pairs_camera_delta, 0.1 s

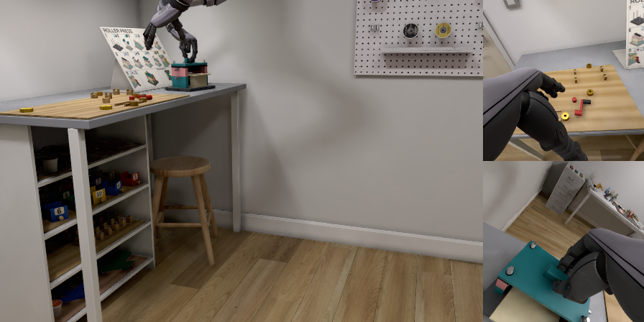R -229 -448 2063, 3 97 26, 86 11 -51, 11, tips 15 33 124, 21 59 126, 5 59 125, -12 43 56, -28 41 51. L -244 -391 1554, 6 78 62, 100 -2 -6, 96, tips 15 12 123, 26 -105 124, 5 -106 125, -16 -106 122, -40 -102 103. Base. Camera 998, -1 -97 -24

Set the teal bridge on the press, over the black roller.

R: position x=+0 y=+0 z=+0 rotation rx=+0.1 ry=+0.0 rz=+0.0 grip=-11 thumb thumb_x=+1 thumb_y=+8 thumb_z=-2 index index_x=+0 index_y=-4 index_z=-1 middle middle_x=+0 middle_y=-3 middle_z=-1 ring ring_x=+0 ring_y=+0 ring_z=+0 little little_x=+0 little_y=+0 little_z=+0 | L: position x=+0 y=+0 z=+0 | base forward=+0 left=+0 turn_left=+0.0
